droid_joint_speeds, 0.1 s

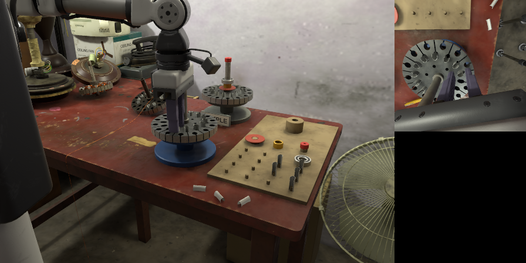R joints -51 97 93 130 86 83 11, 596 -88 92, 0 0 -100, -100 0 0, 22. Torso joints 592. Base. Camera 9 -319 354, 87 28 -41, 30 -95 -1

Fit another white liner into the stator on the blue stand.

[-0.01, 0.03, -0.06, 0.01, -0.06, 0.03, 0.00, 0.80, 0.001, 0.000, 0.000, 0.00]
